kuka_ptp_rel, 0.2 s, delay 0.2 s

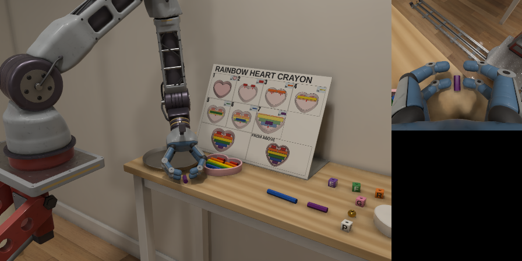R joints 15 50 125 123 -47 83, 562 -238 21, -49 -51 -71, -73 69 0, 22, tips 18 -19 130, 18 19 131, -18 19 131, -18 -19 131. Torso joints 426. Base. Camera -235 -923 535, 73 59 -33, 62 -78 -3

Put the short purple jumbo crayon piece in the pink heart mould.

PTP_REL {A1 0.02, A2 0.27, A3 -0.14, A4 -0.12, A5 0.07, A6 0.14}
GRIP(22.2)
